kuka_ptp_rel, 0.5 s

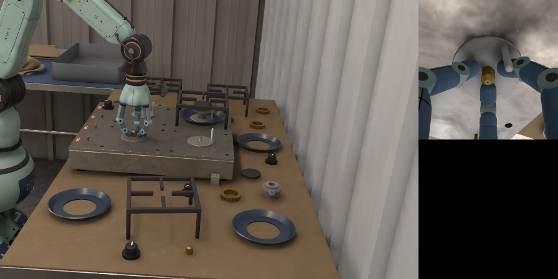R joints 9 4 112 2 54 81, 387 -63 101, -1 0 -100, -3 -100 0, 21, tips 0 -19 146, 16 10 146, -15 9 147. Torso joints 181. Base. Camera 593 -1475 659, 1 93 -37, 100 2 7

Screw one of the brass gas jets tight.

GRIP(9.2)
SET_thumb({thumb_x 0.0, thumb_y 6.0, thumb_z 0.5})
SET_index({index_x -7.3, index_y -4.7, index_z 0.3})
SET_middle({middle_x 0.2, middle_y 0.3, middle_z -0.5})
